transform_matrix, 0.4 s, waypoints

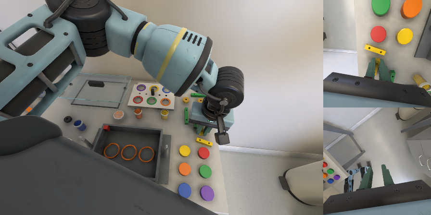R 373 -366 182, 0 0 -100, 0 -100 0, 26. L 453 -13 18, 0 0 -100, -16 99 0, 12. Base. Camera 209 30 431, 55 24 -80, 40 -91 0
right matrix: 1.000 0.000 0.004 0.373 0.000 -1.000 0.000 -0.366 0.004 0.000 -1.000 0.182; gripper: 0.026
left matrix: -0.987 -0.158 -0.003 0.453 -0.158 0.987 0.004 -0.013 0.003 0.005 -1.000 0.018; gripper: 0.012
base: 0.000 0.000 0.000

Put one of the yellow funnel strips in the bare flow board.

right matrix: 1.000 0.000 0.004 0.373 0.000 -1.000 0.000 -0.367 0.004 0.000 -1.000 0.182
left matrix: -0.972 -0.235 -0.002 0.449 -0.235 0.972 0.003 0.004 0.001 0.004 -1.000 0.079; gripper: 0.007
